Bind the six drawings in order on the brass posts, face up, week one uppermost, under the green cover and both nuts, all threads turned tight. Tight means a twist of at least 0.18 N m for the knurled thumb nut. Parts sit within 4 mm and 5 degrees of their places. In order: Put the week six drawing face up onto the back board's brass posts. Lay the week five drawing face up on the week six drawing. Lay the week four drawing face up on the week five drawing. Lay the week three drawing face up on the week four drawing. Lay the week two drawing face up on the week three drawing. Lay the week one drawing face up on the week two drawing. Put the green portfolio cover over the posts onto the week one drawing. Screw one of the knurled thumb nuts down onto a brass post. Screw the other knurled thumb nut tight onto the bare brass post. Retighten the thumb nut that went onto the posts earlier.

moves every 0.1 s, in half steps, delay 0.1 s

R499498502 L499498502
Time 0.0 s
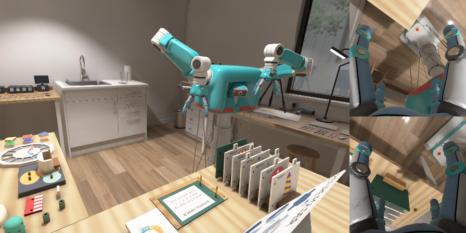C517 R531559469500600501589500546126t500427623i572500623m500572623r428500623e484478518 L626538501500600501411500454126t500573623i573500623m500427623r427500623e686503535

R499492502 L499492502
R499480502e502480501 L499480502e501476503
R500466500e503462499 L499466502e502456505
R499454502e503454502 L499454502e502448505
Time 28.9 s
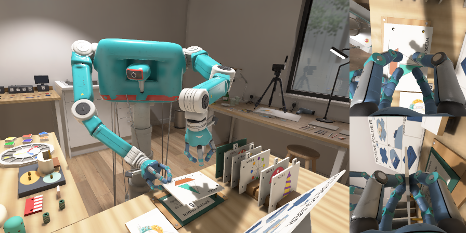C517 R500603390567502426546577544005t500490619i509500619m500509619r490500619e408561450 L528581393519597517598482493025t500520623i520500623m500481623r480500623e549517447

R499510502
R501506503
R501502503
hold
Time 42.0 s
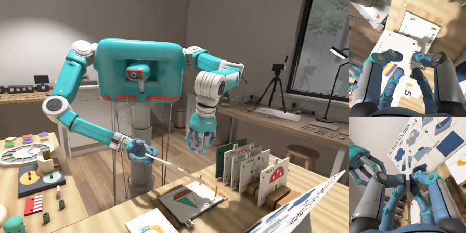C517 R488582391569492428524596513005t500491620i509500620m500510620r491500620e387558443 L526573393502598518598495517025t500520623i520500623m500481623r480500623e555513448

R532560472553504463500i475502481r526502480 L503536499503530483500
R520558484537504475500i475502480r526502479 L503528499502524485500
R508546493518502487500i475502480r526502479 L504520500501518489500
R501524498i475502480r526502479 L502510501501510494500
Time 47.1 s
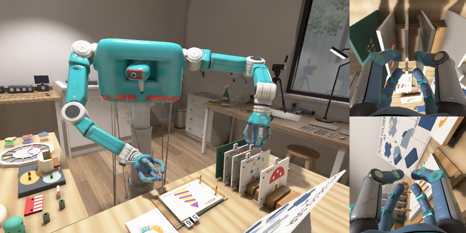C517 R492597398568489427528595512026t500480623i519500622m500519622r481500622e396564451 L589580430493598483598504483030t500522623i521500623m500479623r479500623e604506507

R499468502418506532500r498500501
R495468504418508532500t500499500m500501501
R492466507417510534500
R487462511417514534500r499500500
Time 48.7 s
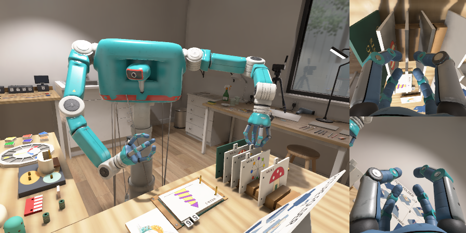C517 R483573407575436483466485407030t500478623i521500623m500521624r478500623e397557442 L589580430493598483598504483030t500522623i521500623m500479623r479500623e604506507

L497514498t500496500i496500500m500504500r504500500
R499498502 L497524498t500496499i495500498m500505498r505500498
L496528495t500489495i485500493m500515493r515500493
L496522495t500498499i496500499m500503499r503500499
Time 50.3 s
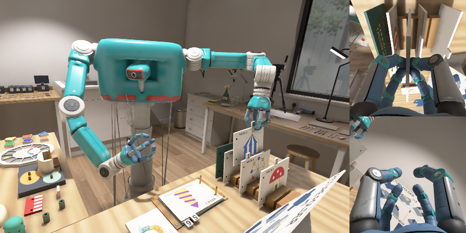C517 R482573407575436483466485407030t500478623i521500623m500521623r478500623e397557442 L585557430494598483598503483006t500510619i509500619m500491619r490500619e605496509

L454400484509480509500
L433430465515466518500
L418460450521454523500
L412482444525450525500
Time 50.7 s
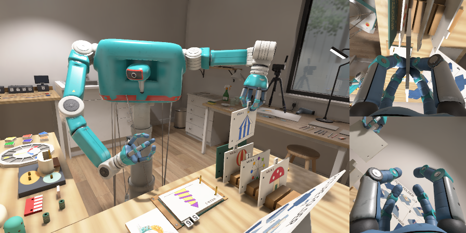C517 R482573407575436483466485407030t500478623i521500623m500521623r478500623e397557442 L574542424487599489599514504006t500510619i509500619m500491619r490500619e603493501

L410496443525448525500
L408502444525446525500
L408506447525446525500
L408510447522448526500
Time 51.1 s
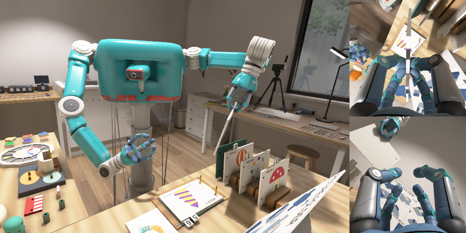C517 R482573407575436483466485407030t500478623i521500623m500521624r478500623e397557442 L551542410467594501582528550005t500510619i509500619m500491619r490500619e593501477

L408510447520448530500e458524444
L409512449521450532500t500489494i480499486r521499485e461524455
L410514452523452533500
L412518456523454533500
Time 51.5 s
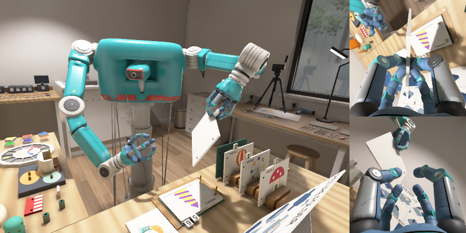C517 R483573407575436483466485407030t500478623i521500623m500521623r478500623e397557442 L530545398445584500549532581006t500510619i509500619m500491619r490500619e583507466

L418520461520460530500t500489493i480499486r521499485
L433522476517472523500i480499486r521499485
L451520489510482515500i480499486r521499485
L474510497505490507500i480499486r521499485
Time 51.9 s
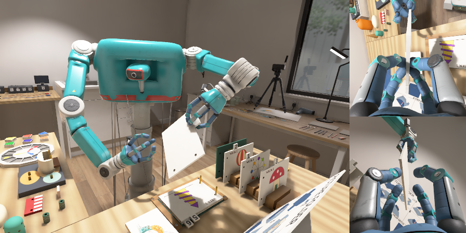C517 R482573407575436483466485407030t500478623i521500623m500521624r478500623e397557442 L515550391432573496523527593005t500510619i509500619m500491619r490500619e576514461

L490502501i480499486r521499485
Li480498486r521498485
L501496503i480498486r521498485
Li480498486r522498485
Li480498486r522498485
Li480498486r522498485
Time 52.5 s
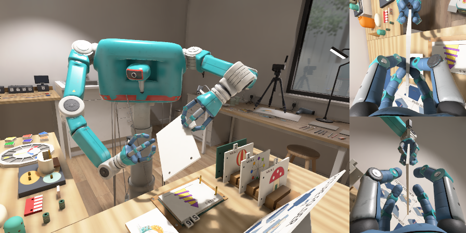C517 R482573407575436483466485407030t500478623i521500623m500521623r478500623e397557442 L514550391431572495521526594005t500510619i509500619m500491619r490500619e576515461

L501496503i480498485m499520485r522498484
Li480498485m499520485r522498484
Li480498485m499520485r522498484
L501498503i480498485m499520485r522498484
Li480498485m499520485r522498484
R503494502t500501500i499500500r501500500 Li480498485m499520485r522498484
R510486503 Li480498485m499520485r522498484
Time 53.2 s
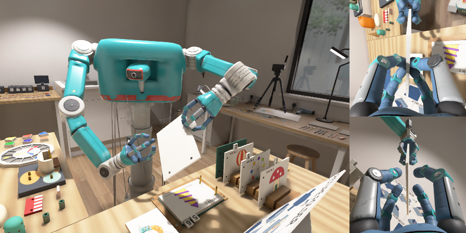C517 R483573407575436483466485407030t500478623i521500623m500521624r478500623e397557442 L514550392431572495521526594005t500510619i509500619m500491619r490500619e576515461

R518480501 Li480498485m499520485r522498484
R523476497 Li480498485m499520485r522498484
R527472497t500501500i499500500m500498499r502500500 Li480498485m499520485r522498484
R530472496t500507497i490500496m500489495r511500496 Li480498485m499520485r522498484
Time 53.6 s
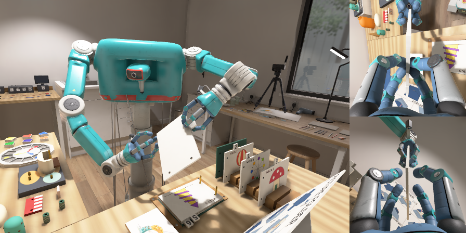C517 R486569406575436483466485407029t500479623i521500623m500521624r479500623e398555441 L514550392431572495521527594005t500510619i509500619m500491619r490500619e576515461

R525476496t500503500i497500500m500496500r503500500 Li480497485m499520485r522498484
R517482498t500506497i491500496m500491496r509500496 Li480497485m499520485r522497484
R509488500t500513494i482500490m500482490r518500490 Li480497485m499520485r522497484
Rt500501500i498500499m500498499r503500499 Li480497485m499520485r522497484
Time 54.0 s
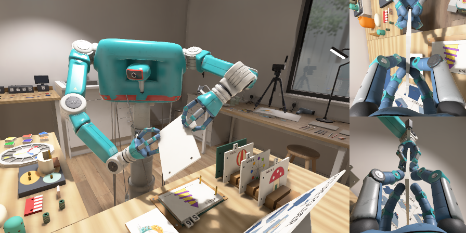C517 R492565405575436483466485407015t500485621i514500621m500514621r486500621e401553439 L514550392431572495521527594005t500510619i509500619m500491619r490500619e576515461

Rt500506498i491500496m500491496r510500495 Li480497485m499520485r522497484
Rt500510494i484500490m500483490r518500489 Li480497485m499520485r522497484
Rt500516489i477500483m500477483r524500482 Li480497485m499520485r522497484
Rm500477483r524500482 Li480497485m499520485r522497484
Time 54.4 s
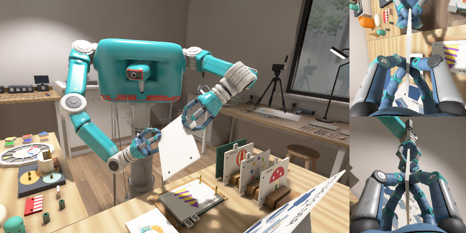C517 R492564405575436483466485407007t500489620i509500619m500509619r490500620e401553439 L514550392431572495521527594006t500510620i509500619m500491619r490500619e576515461

Li480497486m499520485r522497484
Rt500513491i478500483 Li480497486m499520485r522497484
Rr525500481 Li480497485m499520485r522497483
L499496502i480497485m499520485r522497483
Lt500490493i480497485m499520485r522497483
Li480497486m499520485r522497484
Lt500492495i485498489m499516489r517498488
Lt500497499i495499497m500506497r506499497
Lt500501500i501500500m500499500r499500500
Lt500502500i502500500m500498500r498500500
Rt500514491r524500482 Lt500502500i502500500m500497500r497500500
hold
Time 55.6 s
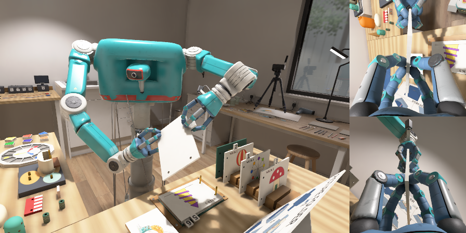C517 R492564405575436483466485407006t500490619i509500619m500509619r490500620e401553439 L514550392431572495521527594010t500512620i511500620m500489619r488500620e576515461

L501496503i501500500
L510486503
L521472503
L538454505t500500499
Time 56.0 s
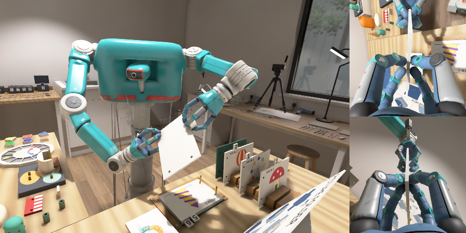C517 R492564405575436483466485407006t500490619i509500619m500509619r490500620e401553439 L516548392431572495521527594013t500513620i512500620m500487619r486500620e577514462

R496498503502500501500 L549446507498502499500t500499499m500501500r501500500
R478504502511500501500 L541460505497508494500
R456508501524500502500 L526482503493516487500t500502501i503500501m500498501r499500501
R438504495542500503500e410496493 L510506503491524479500t500504502i505500502m500496502r496500502
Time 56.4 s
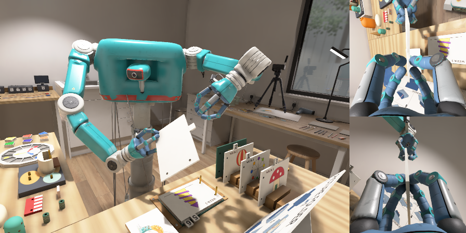C517 R489565405575438479466491406005t500490619i509500619m500509619r490500620e398554439 L525540392433574497526528592011t500513619i512500620m500488619r487500620e580509463

R432496494556502502500e395490496 L499522502490532476500t500505503i506500503m500494503r495500503
R437492494565502498500 L495532502491536475500t500505503i505500503
R448492491568502492500 L492536502491536475500i504500502m500496502r497500502
R467498486570498486500 L492538502491538475500r498500501
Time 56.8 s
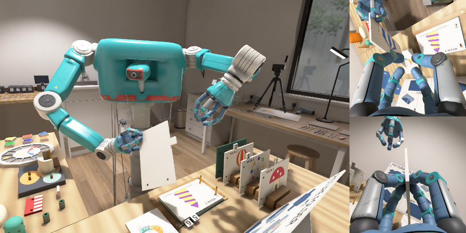C517 R474566402575456450465538415005t500490619i509500619m500509619r490500620e373552440 L525547393450587507556526579023t500519623i518500623m500482622r482500623e573507457

R485506485571496480500 L495540502491538475500
R502514480570494473500 L496542500493538476500e468494480
R516520479569494467500 L497542501493540476500r499500500
R529526477567494462500e530512500 L499544502493540476500
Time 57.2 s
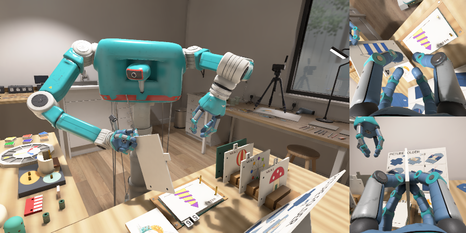C517 R473569398571473435477578442005t500490619i509500619m500509619r490500620e369553442 L524556393468594513578518560025t500519623i519500623m500481623r481500623e568506453

R536530477566494459500 L501546503495540476500
R543532476565494458500 L502546501498540476500
R546536475566494456500 L503546499499540477500
R548542476565496454500 L504546500498538478500
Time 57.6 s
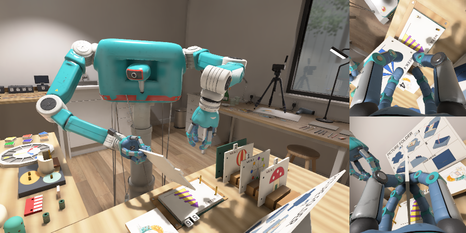C517 R481577392569487429507599488005t500490619i509500619m500509619r490500620e377557443 L525567393491598517595503532025t500519623i519500623m500481623r481500623e561508450

R547548478564500455500 L504546500500538479500
R543556480560502458500 L506542501502534480500
R538560482551502462500 L504534500503530483500
R525554489532502475500 L503528502502524485500
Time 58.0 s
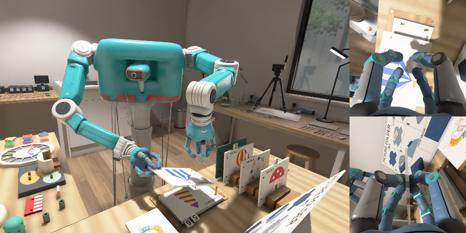C517 R492589386567499426538586533005t500490619i509500619m500509619r490500620e390561446 L527578392511598518599488505025t500519623i519500623m500481623r481500623e553511447

R514542496517502486500 L503522502501518489500
R504522500 L502512501501510494500
hold
hold
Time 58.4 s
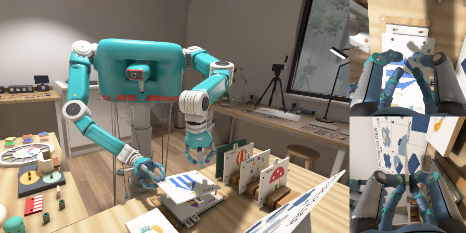C517 R494597385567502425546578543005t500490619i509500619m500509619r490500620e399562448 L528582392519597517598482493025t500519623i519500623m500481623r481500623e548513446

hold
R503498506
R509498512
R516498516501498498500
R517500519
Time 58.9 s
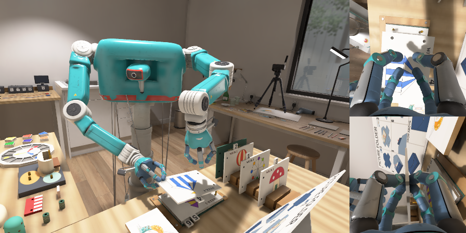C517 R495597386567502425546578543005t500490619i509500619m500509619r490500620e400562449 L528582392519597517598482493025t500519623i519500623m500481623r481500623e548513446

R515506515500498500500
R510510510500498500500
R505508507
R502504505
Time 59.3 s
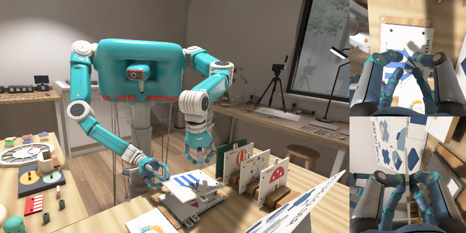C517 R499599389568502427545578544005t500490619i509500619m500509619r490500620e404562450 L528582392519597517598482493025t500519623i519500623m500481623r481500623e548513446

R501502503
hold
hold
hold
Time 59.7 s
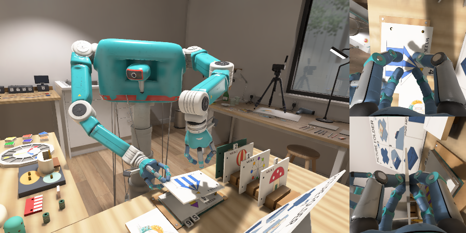C517 R499600389568502427545578544005t500490619i509500619m500509619r490500620e404562450 L528582392519597517598482493025t500519623i519500623m500481623r481500623e548513446

hold
R499498502
R499504502
R499508502
R499510502
R498512503
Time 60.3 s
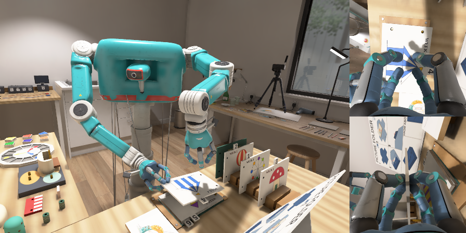C517 R499602389568502427545578544005t500490619i509500619m500509619r490500620e406562451 L528582392519597517598482493025t500519623i519500623m500481623r481500623e548513446

R498510503
R499506502
R500502500
Ri478501484m500477482r524501482
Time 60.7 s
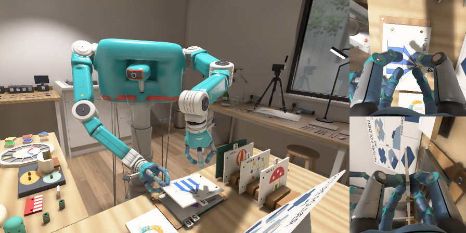C517 R499604389568502427546577544005t500491619i509500619m500509619r490500620e407562451 L528582392519597517598482493025t500519623i519500623m500481623r481500623e548513446

R499498502
hold
R499498502 L505494503499500502500t500503500i502500500m500497500r498500500
R499504502504500500500 L530484503498500515500
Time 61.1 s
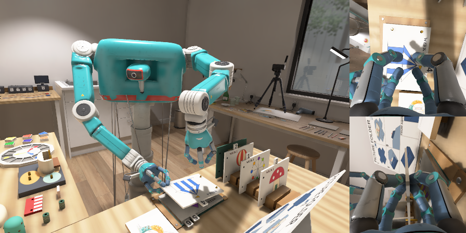C517 R499604389568502427545577544005t500490619i509500619m500509619r490500620e407562451 L528582392519597517598482493025t500519623i519500623m500481623r480500623e548513446

R499510502508500502500t500510493i483501488m500482487r519501487 L563472503499502531500t500502500i502500500
R499516502511500501500t500503498i494500496m500493496r507500496 L588464506495502541500e598482538
R499518502512500500500t500500501i499500500m500499500r501500500 L601460508493502542500e598486550
R499512502507500499500t500501500i499500500m500499500r501500500 L607462514491502536500e587494553
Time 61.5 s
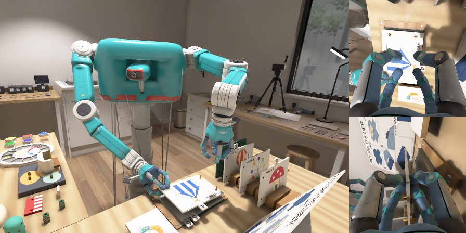C517 R499608389568508427545574550007t500489620i509500619m500510620r489500620e408562452 L545575393492599513599509492030t500522623i521500623m500478623r479500623e569510454

R498504503503500502500i499500500m500499500r501500500 L609468518488504530500e578494557
R493500508r501500499 L607474521487504520500
R485498515 L607480525485502510500
R477496521i498500499m500499499r502500499 L605484529484502500500
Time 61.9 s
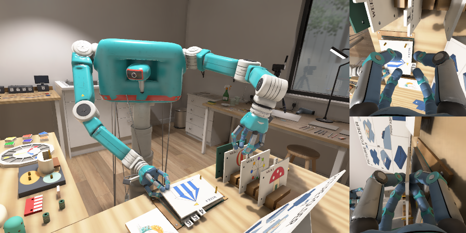C517 R498609390568510427545573551008t500489620i511500620m500510621r488500621e406563452 L569569397477597504596523488030t500522623i521500623m500478623r479500623e584509467

R472494530t500502498i497500498m500498498 L605488533482502492500
R474494529t500503498r503500499 L603496537481502485500
R480490523496500500500t500501499i499500499m500500499r501500499 L602506534482502483500e540488556
R488472514483498506500t500496502i504500502m500504502r497500501 L595522528484502484500
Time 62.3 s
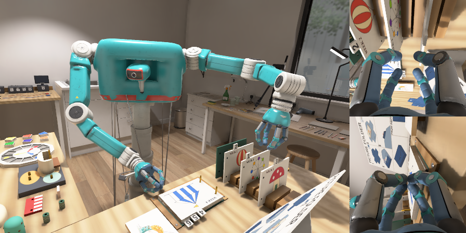C517 R492608396568509427545574550005t500491619i509500619m500509619r490500620e398566454 L593569404486599490598512484030t500522623i521500623m500478623r479500623e594507480

R494454510467496514500t500490503i510500503m500510503r490500502 L580536522486500488500
R499452506448496519500t500489504i511500504m500511504r489500503 L550542512490500492500
R503458504434498525500i509500503 L523540504496500495500
R504464500427502528500t500496502i506500502 L505526498
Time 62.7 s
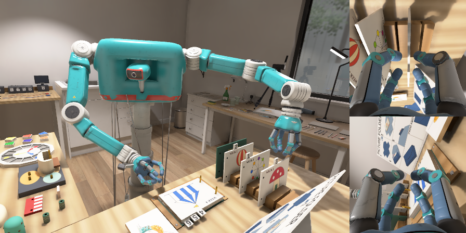C517 R492599397569491428532593520025t500481622i518500623m500519623r481500622e396565453 L605578407493598483598505482030t500522623i521500623m500478623r479500623e597510485

R505468498426506530500t500498501m500503501 L500508500
R503468502426508530500i502500500 L499498502498500499500
R499468506425510532500
R492466510425512532500
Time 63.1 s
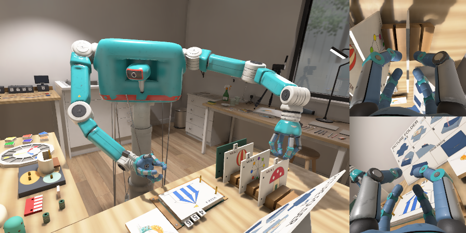C517 R492592398570468436509593463029t500479623i521500623m500521623r479500623e403563452 L605579407493598483598504482030t500522623i521500623m500478623r479500623e596511485

R489464512426512530500
R484462512427514528500
R481460514427516528500
R479458518425516524500
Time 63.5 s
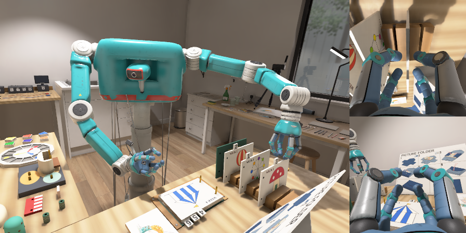C517 R489584401573451452486558419029t500479623i522500623m500521623r479500623e402562449 L605579407493598483598504482030t500522623i521500623m500478623r479500623e596511485

R479460518425516520500
R479462518428516517500
R478464520433516513500
R481468517443514507500
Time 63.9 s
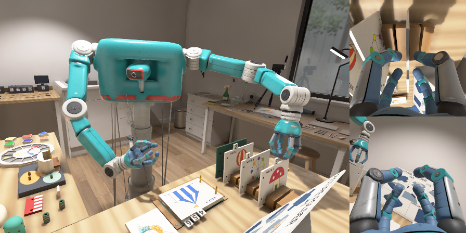C517 R484576405575439474470505405029t500479623i522500623m500521623r479500623e398559445 L605579407493598483598504482030t500522623i521500623m500478623r479500623e596511485

R484474512457510503500
R492484507476504502500
hold
hold
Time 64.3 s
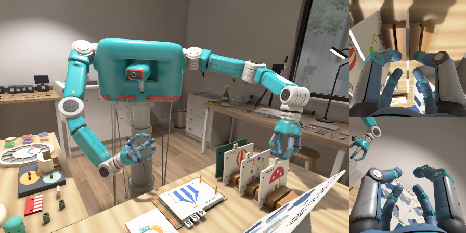C517 R482573407575436483466485407029t500479623i522500623m500521623r479500623e397558443 L605579407493598483598504482030t500522623i521500623m500478623r479500623e596511485

hold
L500506500t500499500i499500500m500501500r501500500
L499516497t500496500i496500500m500504500r504500500
L497526496t500495500i495500500m500505500r505500500
L499530497t500499500i499500500m500501500r501500500
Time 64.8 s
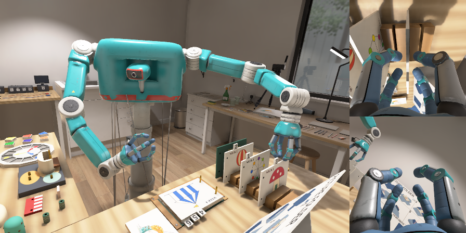C517 R482573407575436483466485407029t500479623i522500623m500521623r479500623e397558443 L605582406493598483598504483027t500520623i520500623m500480623r480500623e595513484

L498526499t500493497i490500496m500509496r510500496
L498516499t500496500i497500500m500503500r503500500
Lt500496500i496500500m500504500r504500500
Lt500498502i498500502m500501502r502500502
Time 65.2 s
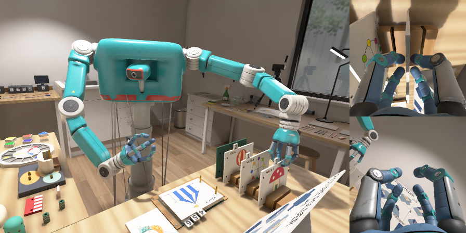C517 R482573407575436483466485407029t500479623i522500623m500521623r479500623e397558443 L604588405493598483598504482015t500514622i514500622m500485622r486500622e594515483

L502496501t500496501i497500501m500503501r503500501
Lt500495500i496500500m500504500r504500500
Lt500494500i494500500m500505500r506500500
Lt500499500i499500500m500505500r506500500
